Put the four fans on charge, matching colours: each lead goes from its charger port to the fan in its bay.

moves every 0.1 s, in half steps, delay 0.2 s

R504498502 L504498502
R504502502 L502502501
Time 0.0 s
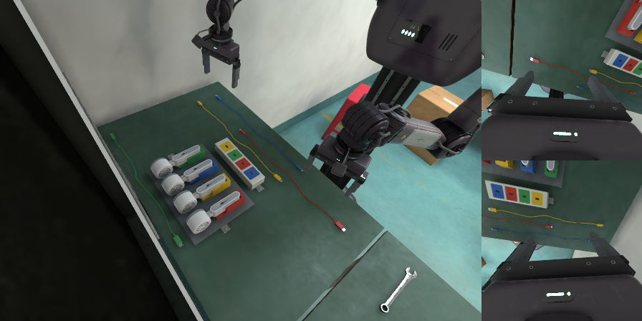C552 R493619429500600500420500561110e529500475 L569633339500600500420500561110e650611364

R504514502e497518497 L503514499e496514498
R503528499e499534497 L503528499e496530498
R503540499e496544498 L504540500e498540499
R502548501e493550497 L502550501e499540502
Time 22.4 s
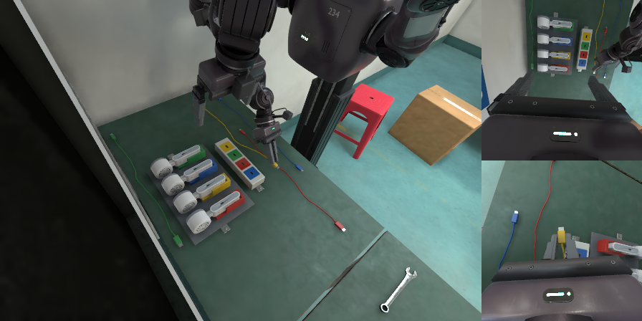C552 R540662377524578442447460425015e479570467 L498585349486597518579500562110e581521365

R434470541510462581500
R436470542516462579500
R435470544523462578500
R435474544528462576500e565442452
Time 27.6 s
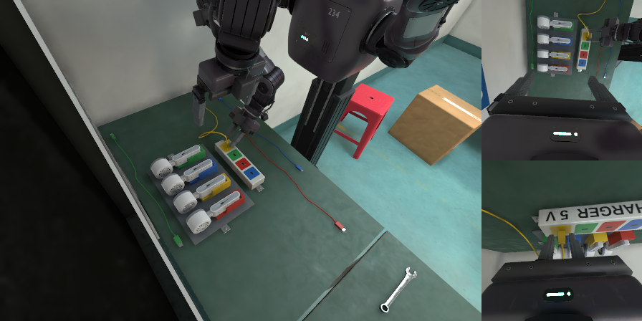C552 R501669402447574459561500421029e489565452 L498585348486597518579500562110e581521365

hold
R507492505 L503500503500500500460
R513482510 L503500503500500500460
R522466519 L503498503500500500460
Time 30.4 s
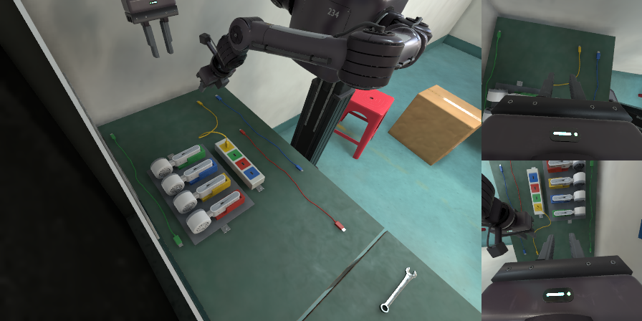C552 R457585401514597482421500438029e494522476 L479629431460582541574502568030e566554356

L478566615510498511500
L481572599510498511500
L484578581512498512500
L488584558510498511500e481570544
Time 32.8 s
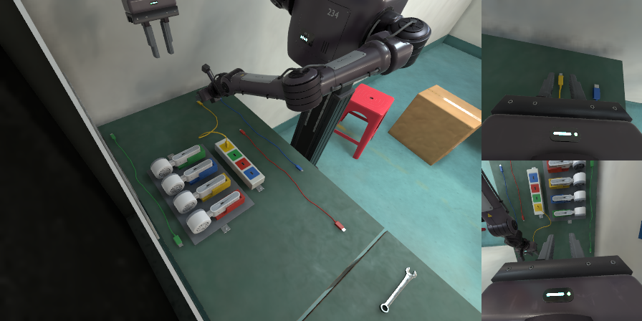C552 R457585400514597482421500438029e494522476 L468672472448567553571500570030e549591382

L502526501e509532510
L503512499e509526504
L503504497
hold
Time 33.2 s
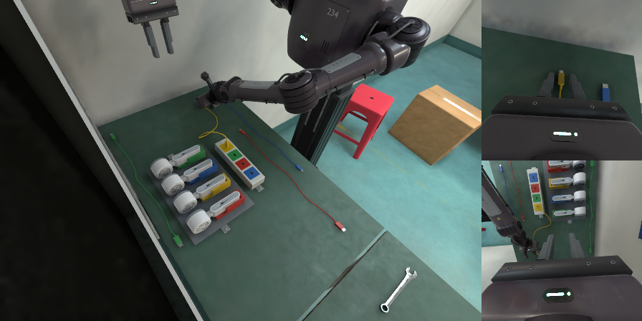C552 R457585400514597482421500438029e494522476 L467680473448567553572500570030e550597387

hold
L502498501500500500470
hold
hold
hold
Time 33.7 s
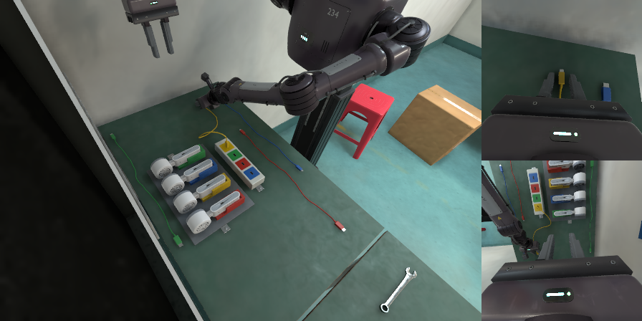C552 R457585400514597482421500438029e494522476 L467680473448567553571500570030e550599387

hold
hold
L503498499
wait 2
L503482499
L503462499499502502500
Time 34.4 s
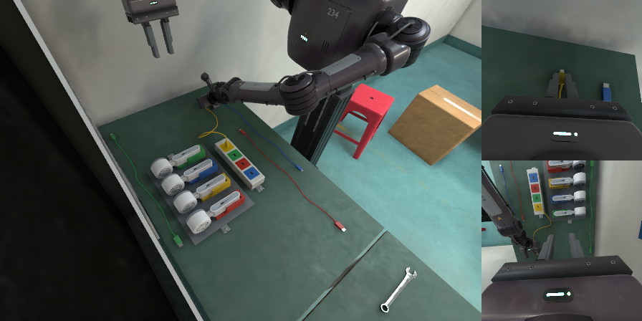C552 R457585400514597482421500438029e494522476 L467681473448567553571500570011e550599387

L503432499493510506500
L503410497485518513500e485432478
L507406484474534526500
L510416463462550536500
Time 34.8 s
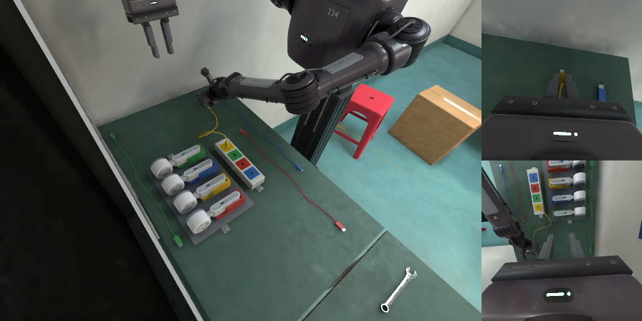C552 R457585400514597482421500438029e494522476 L467672473448567554574503568012e550594384

L514438428458560541500
L517462396455562544500e523410447
L521474378457562544500e531416448
L523478373457564544500
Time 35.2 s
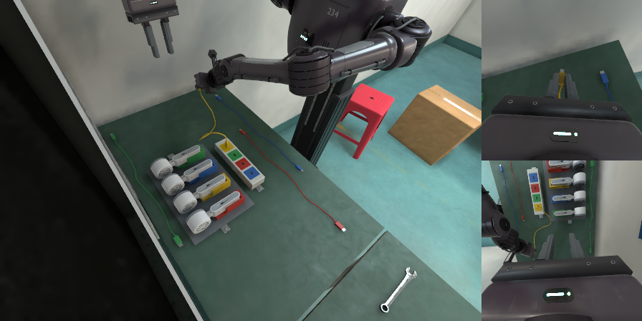C552 R457585401514597482421500438029e494522476 L469655464450568553587537534011e549574376

L525478369457564544500e548448445
L524478371457564544500e559476434
L523478373457564544500e564494434
L524480371457566544500e566500439
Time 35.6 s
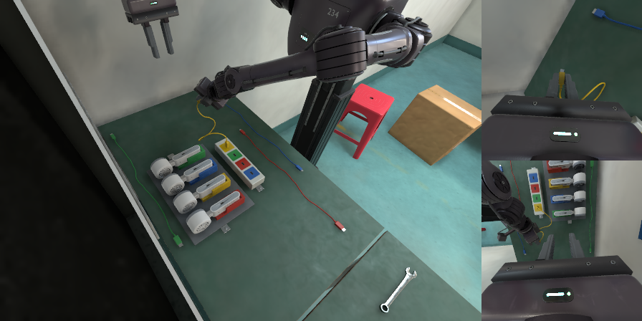C552 R457585400514597482421500438029e494522476 L473650436452570553571566476011e558557364

L522480370457566544500e562504448
L521478372458566545500e554500460
L523480373458566545500e552502466
L523480373458566545500e544504474
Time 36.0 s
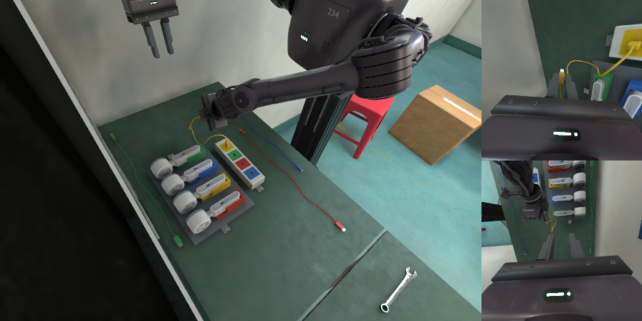C552 R457585400514597482421500438029e494522476 L478645407455572553523567429011e573556350

L521484376458568545500e535508480
L521494383461568544500e520508489
L517516401462564542500e505520493
L513536421465560539500e493532497
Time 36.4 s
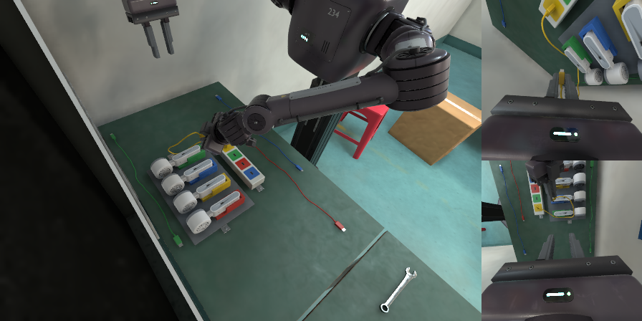C552 R458585400514597482421500438029e494522476 L483641379457573552463539415011e585556344

L513554436475544528500e481538503
L509556445484526517500e481544503
L508544462492512508500e483540504
L506526476
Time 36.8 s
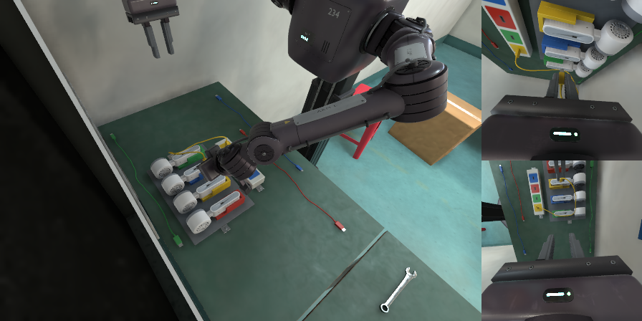C552 R458585400514598482421500438029e494522476 L486648359459574553424505435011e585561342

L504510491
hold
hold
hold
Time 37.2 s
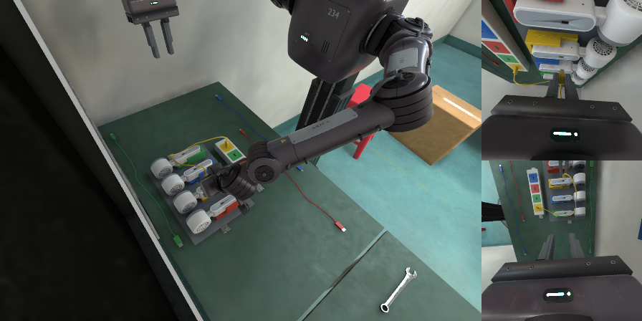C552 R458585400514598482421500438029e494522476 L487655353459575553421500439011e584566343

hold
hold
L501498503
L500498504499500502500
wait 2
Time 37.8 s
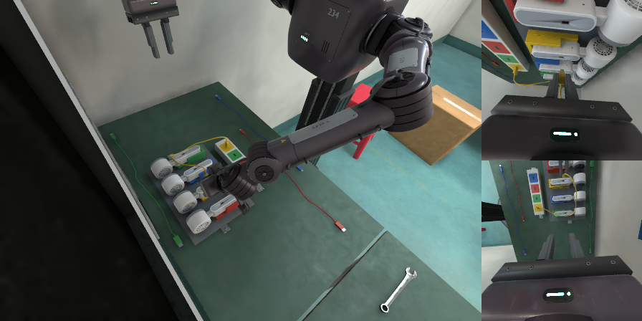C552 R458585400514597482421500438029e494522476 L487655353459575553421500439011e584566343

hold
L504504502504500502500
L505512502507500505500
L505520502512500507500
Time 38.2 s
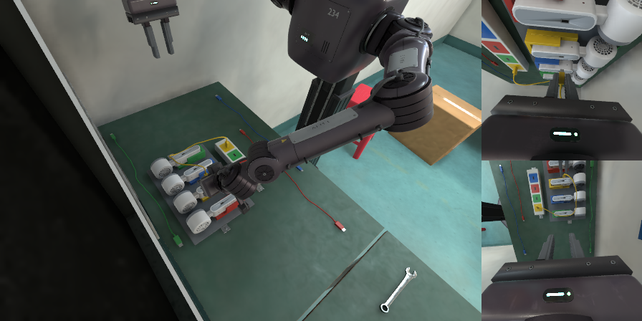C552 R458585400514597482421500438029e494522476 L487655353459574553421499439011e584566343

L504524502515500511500
L505526504511500509500
L504522502507500505500
L502516501
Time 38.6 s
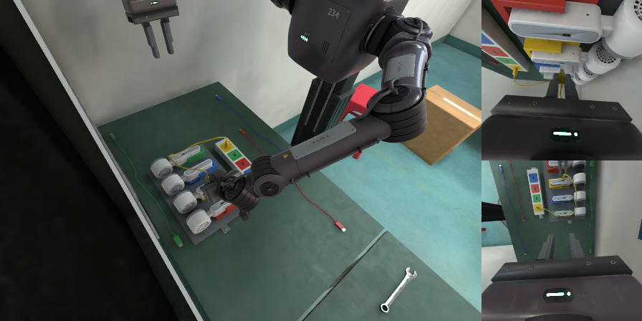C552 R458585400514597482421500438029e494522476 L487661353455567559421500439011e585573342

L500514504
L502514505500498500500
L503518503
L503524503
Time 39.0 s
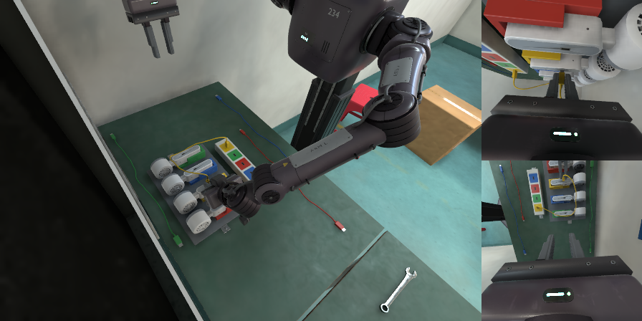C552 R458585400514598482421500438029e494522476 L487664353453564561421500439011e585577342

L502530505
L502532505
L502528505
hold
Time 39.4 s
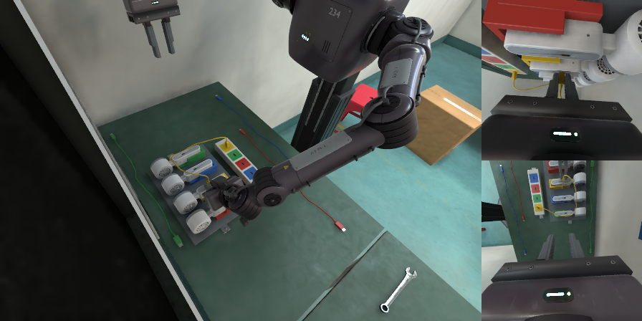C552 R458585400514598482421500438029e494522476 L488665353452563561421500439012e585579343

L503524503
L503514503
L503502503
L503500503
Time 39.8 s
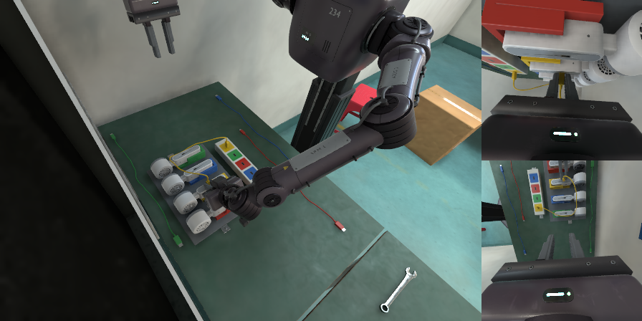C552 R458585400514597482421500438029e494522475 L487666353452562562421500439011e584580343

hold
hold
L503500503498500499500
L503500503498500499514
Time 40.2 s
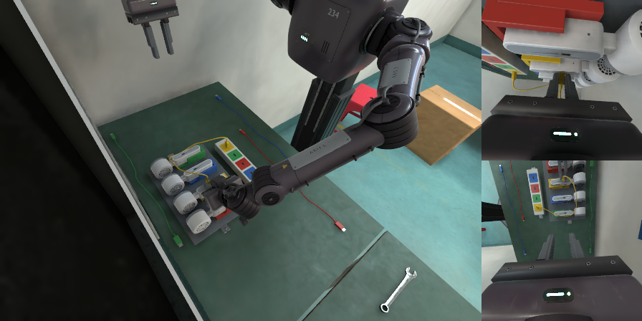C552 R457585400514597482421500438029e494522476 L487665353453564561421500439011e585578343

hold
hold
hold
hold
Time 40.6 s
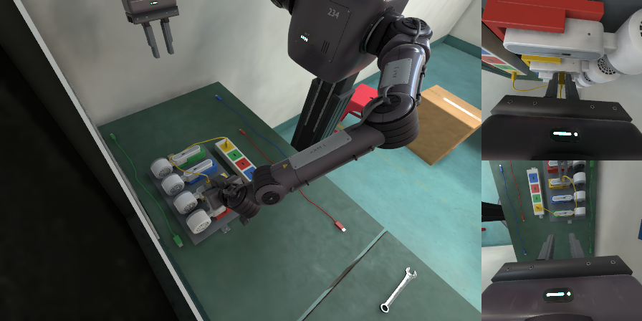C552 R457585400514597482421500438029e494522476 L488666353453564560421500438021e585578342

hold
R517508496498500499505 L506490496
R538520488497500497500 L512480488
R567538477493500495500 L519466476
R590550465488502493500e463534530 L526454470
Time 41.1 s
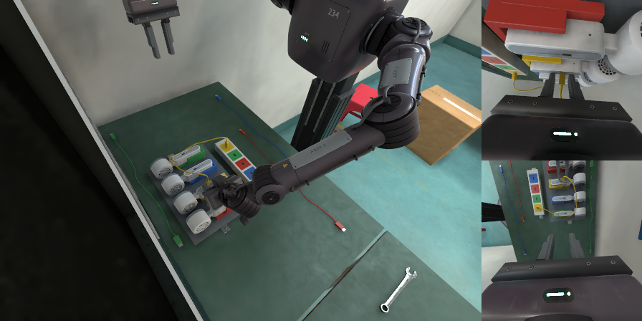C552 R459585399514597482421500438029e493522477 L488665353453565560421500438025e585578342

R604556458487502490500 L524444475501500498500
R611558455487500490500 L516438483502496495500
R612560453487500490500 L507438494508484482500
R611560455487500490500 L501438503514470467500
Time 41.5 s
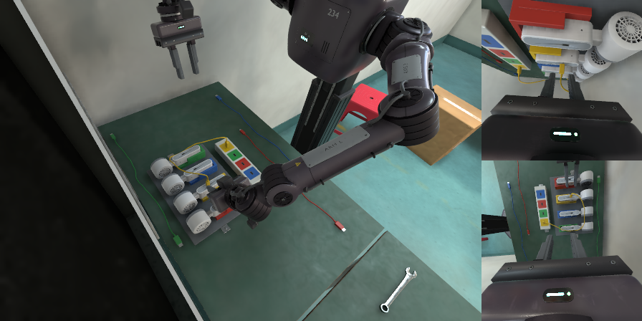C552 R477596392519595476421500439034e486529484 L492656347453565560421500438025e591571340

R611560457487500490500e482546477 L498438505520454454500
R611562455485500489500e488546468 L499436506523442442500
R611560455485500489500e492550459 L501436507523436438500
R611562455487500490500e497550451 L502436505522432440500
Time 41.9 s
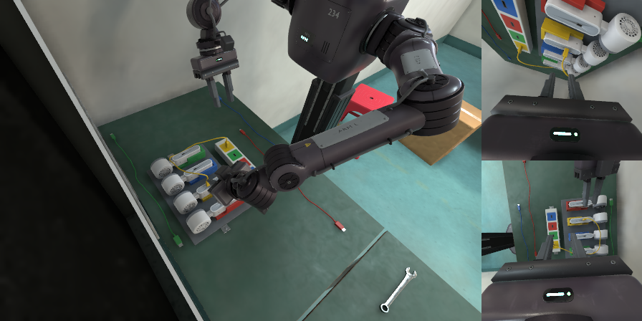C552 R501609382526591467421500439034e481539481 L493642346455569557440524424025e594563339

R611562455487500490500 L504434506521428442500
R611562455487500490500 L507434505520426443500
R611560455487500490500 L508432506517424446500
R611560457486500492500e521558437 L508434506516424448500
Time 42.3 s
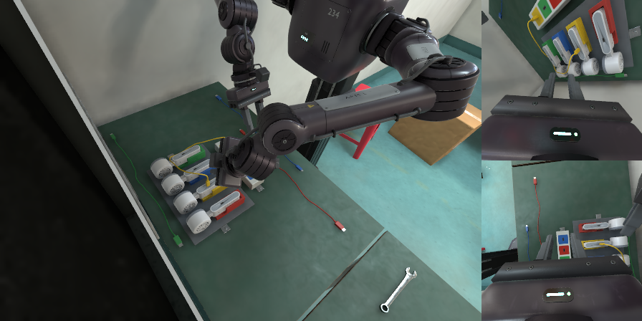C552 R525623371532585458421500439034e480550471 L493628347462579548502553415025e593556340

R609562456486500492500e532560433 L508434506515422450500
R609562456487500490500e537562435 L508432506512420453500e471456527
R604564458487500490500e542566440 L508432506511418455500e474440534
R593566462486500492500e544570449 L508432506510416456500e472430544
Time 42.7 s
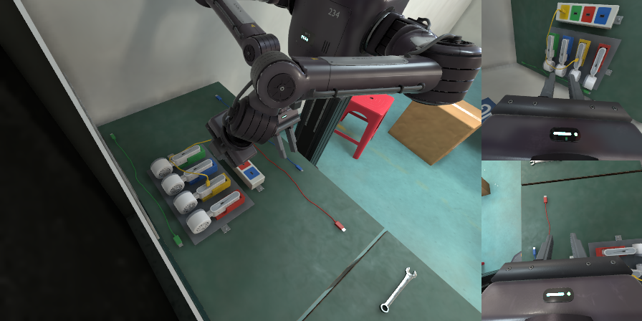C552 R550636361538578450421500439034e485563457 L495614347470587539567549444025e590549343

R576572472488500493500e541570461 L508432506507414459500e471432551
R557572479489500495500e536564472 L506432507503414462500e468434558
R536556487493500497500e528548482 L507436505502416466500e467440560
R518538495496500498500 L507440505502422470500e466450562
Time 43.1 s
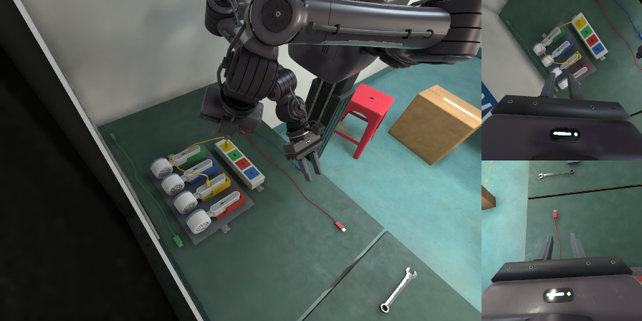C552 R570650352544570443420501440034e494577446 L497599347477593528597523502025e586535351

R505520498 L507456505501440478500e471466551
L505472504499462487500e479482537
L504486502501482494500
L503496503
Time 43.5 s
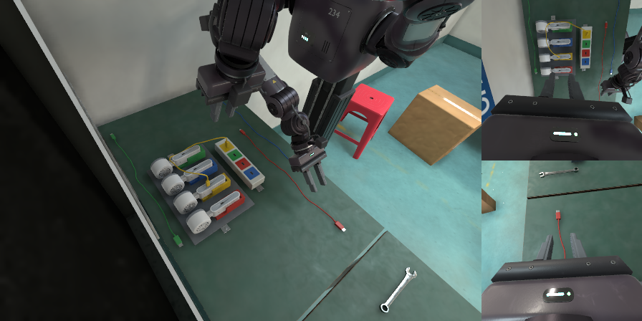C552 R576659350545567441420501440034e498584444 L498586348485597519583502555025e581523363

hold
hold
hold
hold
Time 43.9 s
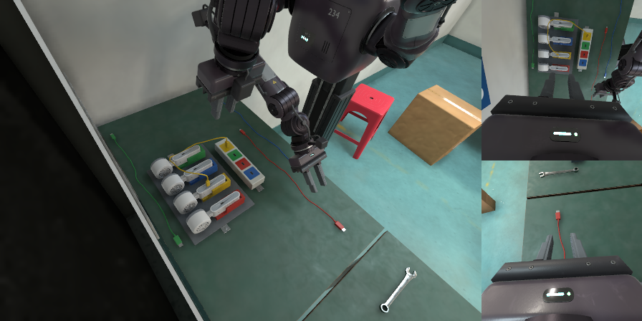C552 R576659350545567441420500440034e498584444 L498585347486597518579500562025e580522366

R498498504
R498498505 L501500507
R498498505
L502500505
hold
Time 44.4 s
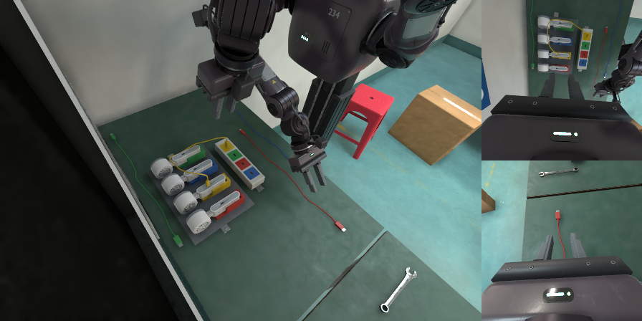C552 R575659350545567441420500440034e498584444 L498585348486597518579500561025e580522365

hold
B500504500
B499514500
B498527500
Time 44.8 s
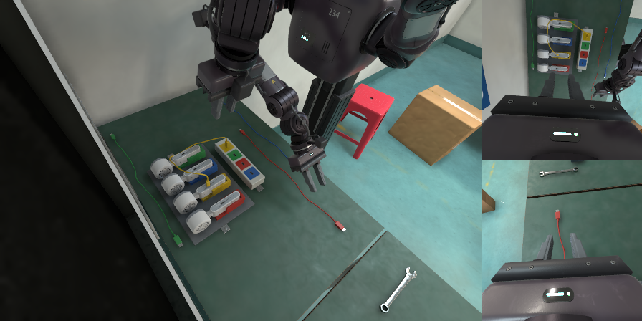C552 R575659350545567441420500440034e498584444 L498585348486597518579500561025e580522365

B496539500
B496545500
B496545500
B497539500
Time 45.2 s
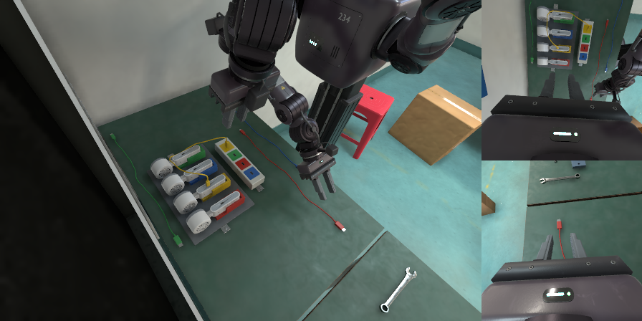C552 R584659341545567441420500440034e505584436 L506585339487597518579500561025e587522357

R493496506 L495500511498500499500 B498528500
B499513499
L492498514
hold
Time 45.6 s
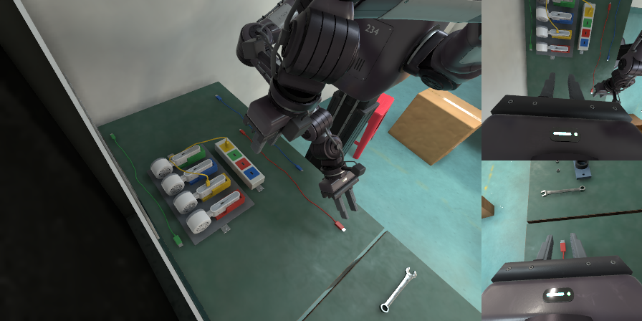C552 R595660328545568441420500440034e517584424 L518585326486597518579500562025e599522345

hold
hold
hold
hold
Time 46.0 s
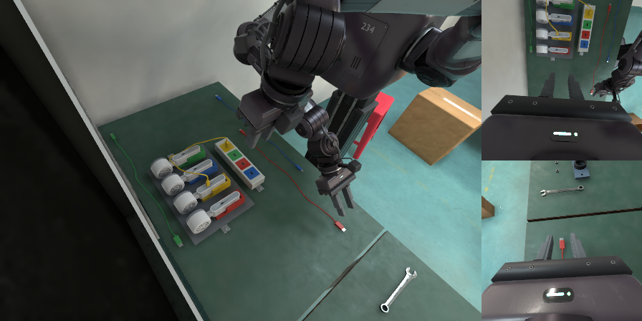C552 R593659330545567441420500440034e516584424 L516585329487598517579500561025e598522345

hold
hold
R500512504 L499498506
R503530503
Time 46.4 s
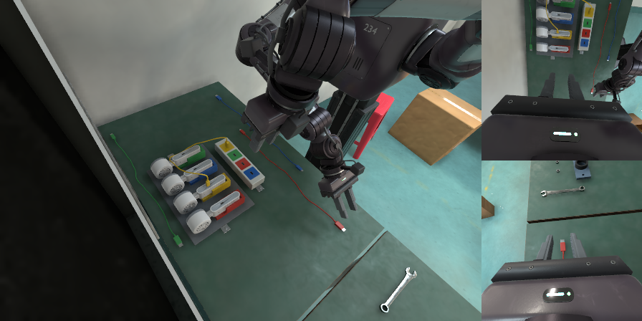C552 R595659329545567441420500440034e517584423 L517585327486597518579500561025e599522345

R504554502500498500500
R504572502
R504572502498498499500e524542495
R503560503e521532496
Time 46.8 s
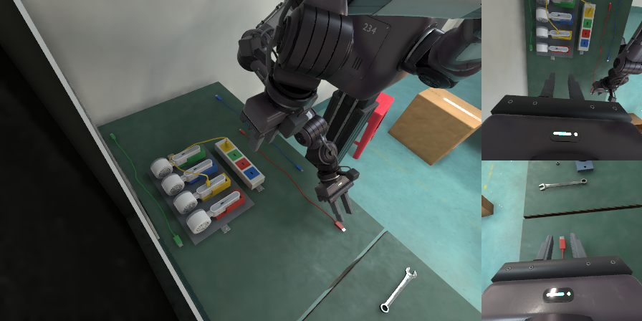C552 R595668329545567442421500439034e519588423 L517585327486597518579500561025e599522345

R500538504
R498518504
R499506502
hold
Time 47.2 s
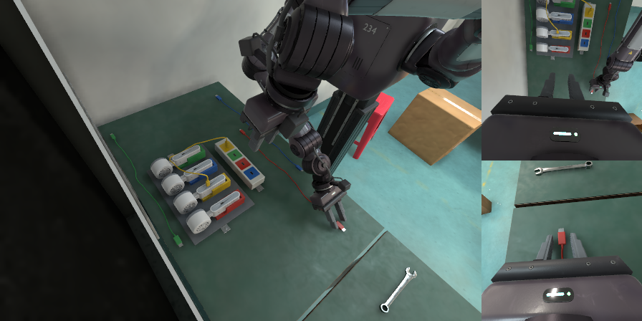C552 R595680329546567441421500438034e523596423 L517585327486597518579500561025e599522345

hold
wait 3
R501496503
hold
R501498503
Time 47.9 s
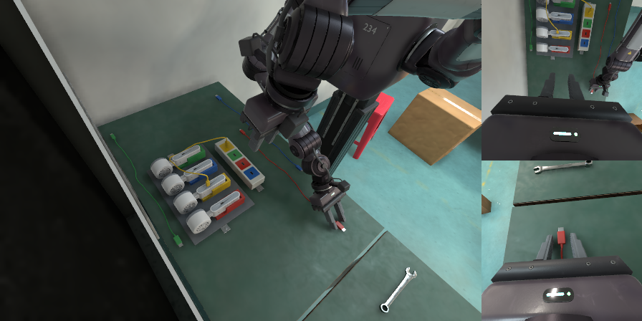C552 R595680329546567441421500438034e523596423 L517585327486597518579500561025e599522345

hold
hold
R501498503500500500466
hold
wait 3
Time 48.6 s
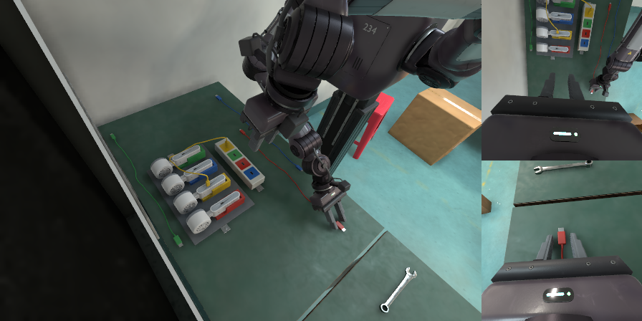C552 R595680329546567441421500439029e523596422 L517585327486597518579500561025e599522345

hold
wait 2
R501484503
R499466502498498504500
R494444504496494514500
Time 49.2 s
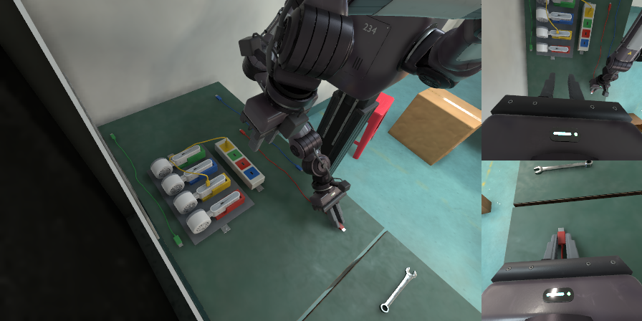C552 R595680329546567441421500439015e523596422 L517585327486597518579500561025e599522345

R486430511492490527500e483430488
R460434526487482549500e481404489
R432446546486474566500e477388499
R407460564489468574500e481386509
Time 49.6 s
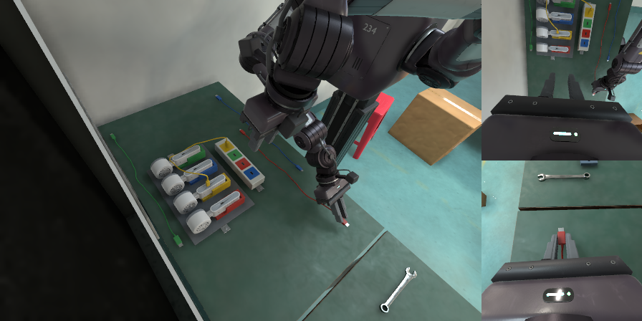C552 R594669330541570441424490435015e520587421 L517585327486597518579500561025e599522345

R391470575492464577500e486390518
R384474580499464578500e496394520
R383476582505464579500e509400519
R383474582512462577500e521406516
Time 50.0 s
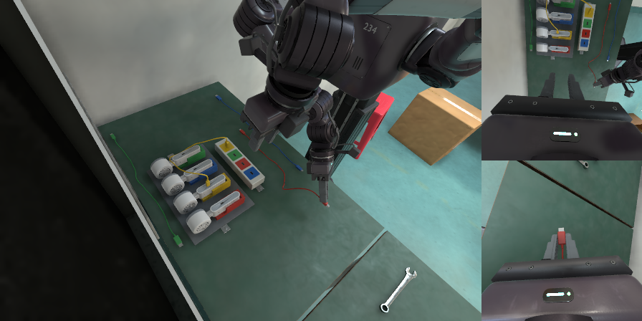C552 R575660342514579440458450424015e516562423 L517584327486597518579500561025e599522344

R383472582516462577500e528414516
R383472582522462575500e533422514
R385474583529462574500e523448512
R393486575533466569500e504484506
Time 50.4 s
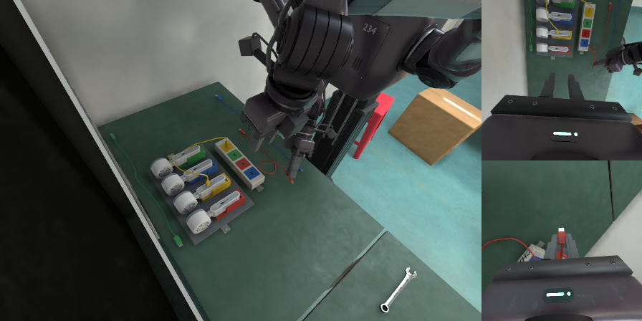C552 R549654359483582445513447416015e519541427 L517585327486597518579500561025e599522345

R405504568534470561500e493516495
R423528556527476547500e480542491
R444544543519486530500e466560494
R465538530511494516500e460556507
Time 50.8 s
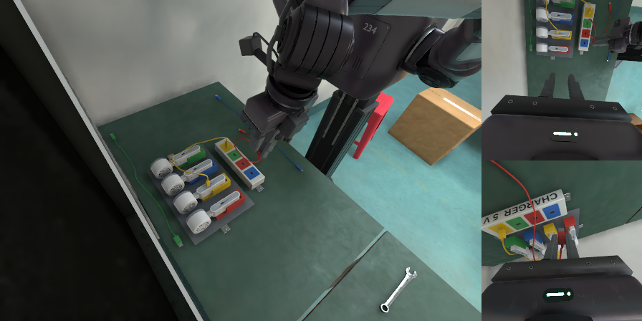C552 R526651375455577455555484418015e522535429 L517585327486597518579500561025e599522345

R480524520e462542516
R493512512e473522517
hold
hold
